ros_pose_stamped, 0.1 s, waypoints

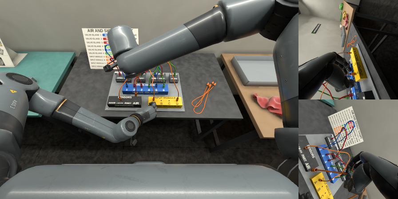R 528 33 329, 1 -43 -90, 96 26 -12, 0, tips 18 36 108, 24 52 110, 6 45 63, -14 43 56. L 420 11 133, 69 12 -71, -28 95 -11, 25, tips 17 -26 124, 25 -67 124, 6 -68 125, -15 -74 121. Base. Head 0 57. Camera 120 0 714, 54 0 -84, 0 -100 0
right_pose: {position: {x: 0.5280, y: 0.0335, z: 0.3285}, orientation: {x: 0.581, y: 0.783, z: -0.174, w: 0.135}}
right_gripper: {position: 0.0000}
right_thumb: {thumb_x: 0.0177, thumb_y: 0.0361, thumb_z: 0.1080}
right_index: {index_x: 0.0243, index_y: 0.0516, index_z: 0.1098}
right_middle: {middle_x: 0.0056, middle_y: 0.0451, middle_z: 0.0632}
right_ring: {ring_x: -0.0136, ring_y: 0.0428, ring_z: 0.0561}
left_pose: {position: {x: 0.4198, y: 0.0110, z: 0.1330}, orientation: {x: -0.154, y: 0.913, z: 0.003, w: 0.378}}
left_gripper: {position: 0.0246}
left_thumb: {thumb_x: 0.0165, thumb_y: -0.0261, thumb_z: 0.1239}
left_index: {index_x: 0.0253, index_y: -0.0667, index_z: 0.1243}
left_middle: {middle_x: 0.0056, middle_y: -0.0678, middle_z: 0.1248}
left_ring: {ring_x: -0.0150, ring_y: -0.0738, ring_z: 0.1212}
base: {forward: 0.0000, left: 0.0000, turn_left: 0.000}
head: {pan: -0.001, tilt: 0.999}

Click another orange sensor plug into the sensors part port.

right_pose: {position: {x: 0.5203, y: 0.0510, z: 0.3188}, orientation: {x: 0.556, y: 0.800, z: -0.176, w: 0.139}}
right_gripper: {position: 0.0001}
right_thumb: {thumb_x: 0.0177, thumb_y: 0.0429, thumb_z: 0.1053}
right_index: {index_x: 0.0233, index_y: 0.0449, index_z: 0.1059}
right_middle: {middle_x: 0.0056, middle_y: 0.0449, middle_z: 0.0639}
right_ring: {ring_x: -0.0133, ring_y: 0.0417, ring_z: 0.0571}
left_pose: {position: {x: 0.4201, y: 0.0321, z: 0.1248}, orientation: {x: -0.141, y: 0.911, z: -0.014, w: 0.386}}
left_gripper: {position: 0.0252}
left_thumb: {thumb_x: 0.0158, thumb_y: -0.0256, thumb_z: 0.1239}
left_index: {index_x: 0.0254, index_y: -0.0670, index_z: 0.1251}
left_middle: {middle_x: 0.0056, middle_y: -0.0677, middle_z: 0.1248}
left_ring: {ring_x: -0.0151, ring_y: -0.0712, ring_z: 0.1212}
